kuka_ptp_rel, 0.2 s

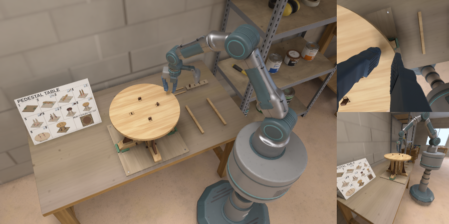R joints -27 34 99 1 45 -121, 538 263 1081, 3 2 -100, -54 -84 -3, 24. Torso joints 315. Base. Camera -401 778 2247, 55 -29 -79, -44 -90 2

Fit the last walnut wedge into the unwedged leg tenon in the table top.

PTP_REL {A1 4.78, A2 2.94, A3 -1.76, A4 0.47, A5 -1.02, A6 2.52}
